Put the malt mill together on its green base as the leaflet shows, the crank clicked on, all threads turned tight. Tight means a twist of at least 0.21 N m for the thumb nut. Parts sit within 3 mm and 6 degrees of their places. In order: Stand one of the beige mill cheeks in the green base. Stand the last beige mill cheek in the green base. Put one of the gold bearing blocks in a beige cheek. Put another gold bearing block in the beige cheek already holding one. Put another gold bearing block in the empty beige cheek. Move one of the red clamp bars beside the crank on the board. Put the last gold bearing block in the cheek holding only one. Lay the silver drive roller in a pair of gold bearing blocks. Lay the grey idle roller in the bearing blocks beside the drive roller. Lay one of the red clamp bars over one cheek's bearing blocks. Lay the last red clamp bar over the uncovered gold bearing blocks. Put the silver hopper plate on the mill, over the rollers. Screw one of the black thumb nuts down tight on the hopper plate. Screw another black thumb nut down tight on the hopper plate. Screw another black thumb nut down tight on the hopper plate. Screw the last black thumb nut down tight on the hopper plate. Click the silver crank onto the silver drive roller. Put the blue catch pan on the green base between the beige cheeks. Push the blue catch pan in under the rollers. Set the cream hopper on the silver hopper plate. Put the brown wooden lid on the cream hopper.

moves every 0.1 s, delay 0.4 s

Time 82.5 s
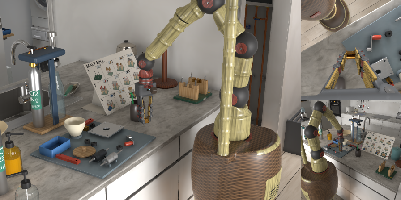C521 R500715761499600498415498448028e569572732

R528488560501493499500
R528488559502494499500
R528488559502494499500
R528488559501493499500
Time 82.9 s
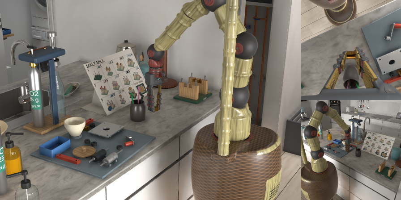C521 R511710786499600499420498440028e573571738

R528487560501493499500
R527488560501494500500
R527488559501494500500
R528488559501494499500
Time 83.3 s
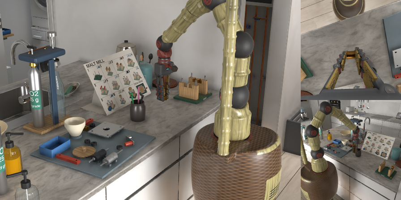C521 R523705811499600499426499433028e575572747

R528488558502494499500
R527488558502494499500
R527487558501495500500
R527488558501496500500
